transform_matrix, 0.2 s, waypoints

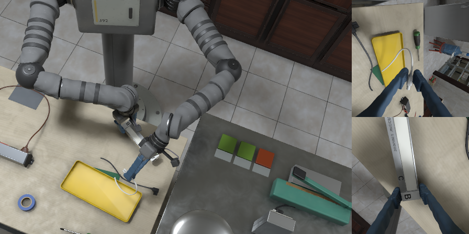R 457 49 48, -3 4 -100, 63 -78 -5, 39. L 718 63 191, 46 -54 -70, 51 -49 71, 11. Camera 1179 53 1616, -44 11 -89, 4 99 11
right matrix: 0.777 0.629 -0.027 0.457 0.630 -0.776 0.036 0.049 0.001 -0.045 -0.999 0.048; gripper: 0.039
left matrix: 0.726 0.507 0.464 0.718 0.686 -0.489 -0.539 0.063 -0.046 0.709 -0.703 0.191; gripper: 0.011

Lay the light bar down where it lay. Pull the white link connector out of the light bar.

right matrix: 0.759 0.651 -0.002 0.456 0.651 -0.759 0.008 0.049 0.003 -0.008 -1.000 0.024; gripper: 0.069
left matrix: 0.647 0.631 0.429 0.732 0.763 -0.521 -0.383 0.032 -0.018 0.575 -0.818 0.195; gripper: 0.000
